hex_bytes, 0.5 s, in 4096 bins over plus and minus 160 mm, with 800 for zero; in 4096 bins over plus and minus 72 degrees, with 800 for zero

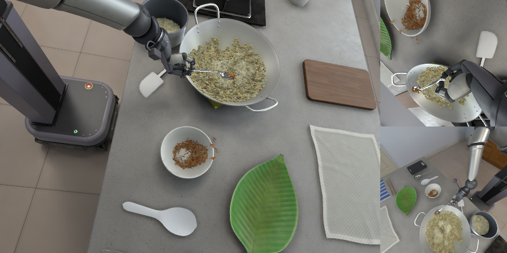R 96 530 381, 99 16 -5, -16 98 -7, 0, tips 15 32 90, 17 42 91, 5 38 52, -8 37 47. Camera 682, 14 92 36, 99 -15 0

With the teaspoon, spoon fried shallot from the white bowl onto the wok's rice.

7377818D46326F85EDFFF8118377E080D7DF7EB800800800800800800
